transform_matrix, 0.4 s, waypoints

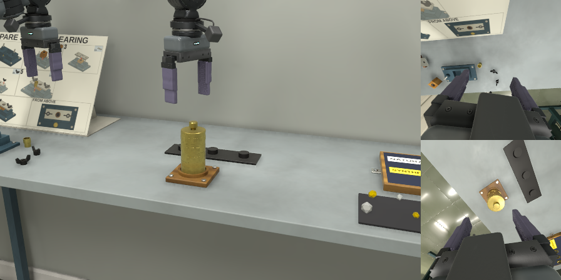R 349 -237 205, 0 0 -100, 99 -12 0, 94. L 324 221 202, 0 0 -100, 0 -100 0, 94. Base. Camera -388 -778 415, 79 52 -33, 55 -84 1
right matrix: 0.124 0.992 0.001 0.349 0.992 -0.124 -0.004 -0.237 -0.004 0.001 -1.000 0.205; gripper: 0.094
left matrix: 1.000 0.000 0.000 0.324 0.000 -1.000 -0.001 0.221 0.000 0.001 -1.000 0.202; gripper: 0.094
base: 0.000 0.000 0.000

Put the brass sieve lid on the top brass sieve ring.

right matrix: 0.124 0.992 -0.002 0.347 0.992 -0.124 -0.005 -0.237 -0.005 -0.001 -1.000 0.207
left matrix: 1.000 0.000 0.000 0.324 0.000 -1.000 0.000 0.221 0.000 0.000 -1.000 0.202
